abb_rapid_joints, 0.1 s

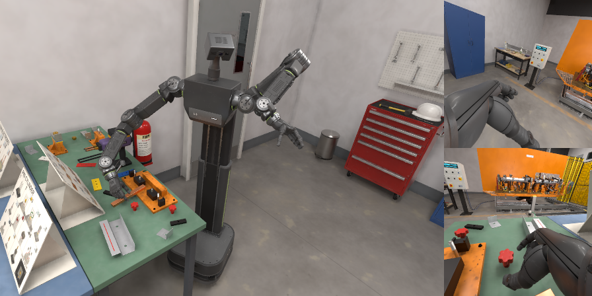R joints 37 42 -61 55 128 -49 -49, 510 -227 72, -28 54 -79, 86 51 5, 33, tips 12 8 104, 13 71 105, 5 36 62, -8 34 55, -18 33 50. L joints 12 142 -19 141 -115 77 12, 365 483 514, 69 37 -61, 49 -87 2, 81, tips 13 10 103, 18 -89 104, 3 -89 105, -11 -90 102, -24 -88 86. Torso joints 930. Base. Camera 1385 538 1009, -83 -28 -49, -37 92 10
T_ROB_R: MoveAbsJ [37.2,41.8,-60.9,54.6,128.1,-49.4,-49.0], vmax, fine, tool0;
T_ROB_R: g_MoveTo 33.3;
T_ROB_R: Set_thumb [12.4,7.7,104.3];
T_ROB_R: Set_index [12.7,70.7,105.0];
T_ROB_R: Set_middle [5.1,36.5,62.1];
T_ROB_R: Set_ring [-8.1,33.7,55.3];
T_ROB_R: Set_little [-18.3,32.6,49.6];
T_ROB_L: MoveAbsJ [11.6,142.4,-18.6,141.4,-114.5,76.6,11.7], vmax, fine, tool0;
T_ROB_L: g_MoveTo 80.6;
T_ROB_L: Set_thumb [12.6,10.3,103.3];
T_ROB_L: Set_index [17.8,-89.0,104.3];
T_ROB_L: Set_middle [3.3,-89.5,105.3];
T_ROB_L: Set_ring [-10.6,-90.1,102.1];
T_ROB_L: Set_little [-23.6,-87.9,85.7];
Set_torso [929.9];
Set_base [0.0,0.0,0.0];

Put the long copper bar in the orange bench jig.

T_ROB_R: MoveAbsJ [39.9,43.2,-62.6,55.2,122.7,-54.6,-56.7], vmax, fine, tool0;
T_ROB_R: Set_thumb [12.5,7.8,104.3];
T_ROB_R: Set_index [12.7,70.5,105.0];
T_ROB_R: Set_middle [5.1,36.5,62.2];
T_ROB_R: Set_ring [-8.2,34.0,55.2];
T_ROB_R: Set_little [-18.1,32.6,49.6];
T_ROB_L: MoveAbsJ [11.7,142.4,-18.6,141.4,-114.5,76.6,11.6], vmax, fine, tool0;
